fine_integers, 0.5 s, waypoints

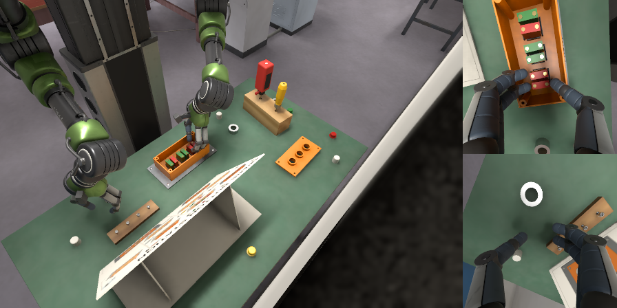R 159 -282 912, 0 0 -100, 70 72 0, 40, tips 0 -29 145, 12 28 146, -12 28 146. L 156 52 902, 3 -29 -96, -96 26 -11, 33, tips 0 25 144, 12 -28 147, -12 -21 145. Base. Camera 619 -310 1604, -38 47 -79, 73 68 6
15920,-28190,91219,11801,29108,-3,3976,0,-2871,14523,1152,2791,14638,-1151,2839,14648,15630,5186,90168,17816,-23701,3724,3267,0,2527,14415,1151,-2766,14667,-1152,-2135,14465,0,0,0

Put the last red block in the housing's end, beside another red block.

15908,-28161,91233,11804,29113,-7,4028,0,-2930,14524,1152,2811,14636,-1152,2808,14645,15472,5300,93662,18426,-23157,3748,2949,0,2409,14564,1151,-2017,14666,-1151,-2286,14628,7,9,0
